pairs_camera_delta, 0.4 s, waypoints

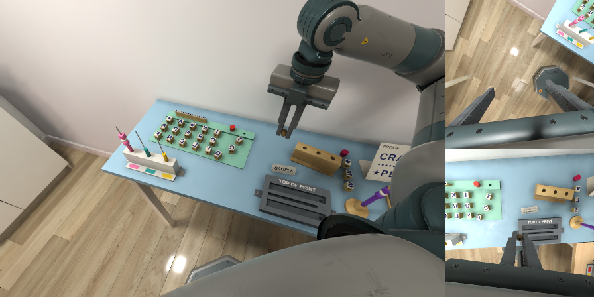R 168 -47 506, 1 61 80, 88 38 -30, 14. L -557 55 263, 0 60 80, 94 -27 21, 128. Base. Camera 633, 0 -60 -80

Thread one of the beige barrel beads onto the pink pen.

R: position x=-145 y=-18 z=+13 rotation rx=+0.1 ry=-3.0 rz=-3.6 grip=-4 | L: position x=-1 y=+1 z=+0 rotation rx=+0.1 ry=+0.1 rz=+0.0 | base forward=+0 left=+0 turn_left=+0.0
